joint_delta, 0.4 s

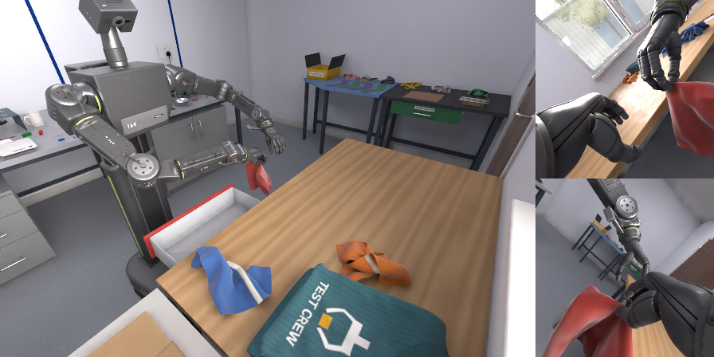R joints 51 -2 -74 71 74 -32 -30, 457 250 875, 5 42 -91, 12 90 42, 0, tips 15 38 102, 18 50 105, 3 48 104, -11 44 102, -23 46 92. L joints -15 70 -3 107 88 -23 -27, 477 358 882, 30 -16 -94, -83 44 -34, 45, tips 12 -11 105, 18 -69 105, 3 -68 105, -11 -69 102, -23 -71 91. Torso joints 740. Base. Camera 1015 -538 1412, -46 71 -54, 85 53 -3

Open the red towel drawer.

R443517498451665572277500t501513494i499489496m501497499l500500500 L499500501500501500499499t500500500i500500500m500501500r500501500l500500500 B500500500
